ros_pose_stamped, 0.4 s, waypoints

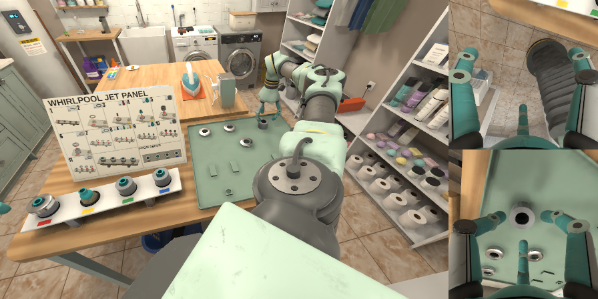R 260 -785 72, 0 0 -100, -64 76 0, 63, tips 0 -39 146, 34 20 147, -34 20 147. L 483 88 261, 0 0 -100, 0 -100 0, 142, tips 0 82 147, 71 -41 147, -71 -41 147. Base. Head -59 45. Camera 66 -73 557, 36 -61 -71, -86 -51 0
right_pose: {position: {x: 0.2602, y: -0.7855, z: 0.0720}, orientation: {x: -0.343, y: 0.939, z: 0.000, w: 0.002}}
right_gripper: {position: 0.0630}
right_thumb: {thumb_x: 0.0000, thumb_y: -0.0393, thumb_z: 0.1464}
right_index: {index_x: 0.0345, index_y: 0.0196, index_z: 0.1467}
right_middle: {middle_x: -0.0341, middle_y: 0.0200, middle_z: 0.1466}
left_pose: {position: {x: 0.4829, y: 0.0879, z: 0.2614}, orientation: {x: -1.000, y: 0.000, z: 0.001, w: 0.001}}
left_gripper: {position: 0.1421}
left_thumb: {thumb_x: 0.0000, thumb_y: 0.0820, thumb_z: 0.1466}
left_index: {index_x: 0.0711, index_y: -0.0410, index_z: 0.1465}
left_middle: {middle_x: -0.0711, middle_y: -0.0410, middle_z: 0.1465}
base: {forward: 0.0000, left: 0.0000, turn_left: 0.000}
head: {pan: -1.034, tilt: 0.785}

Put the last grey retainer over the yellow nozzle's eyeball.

right_pose: {position: {x: 0.2629, y: -0.7860, z: 0.0361}, orientation: {x: -0.343, y: 0.939, z: 0.000, w: 0.001}}
right_gripper: {position: 0.0562}
right_thumb: {thumb_x: 0.0000, thumb_y: -0.0343, thumb_z: 0.1464}
right_index: {index_x: 0.0295, index_y: 0.0176, index_z: 0.1467}
right_middle: {middle_x: -0.0301, middle_y: 0.0170, middle_z: 0.1466}
left_pose: {position: {x: 0.4830, y: 0.0875, z: 0.2614}, orientation: {x: -1.000, y: 0.000, z: 0.001, w: 0.001}}
base: {forward: 0.0000, left: -0.0001, turn_left: 0.000}
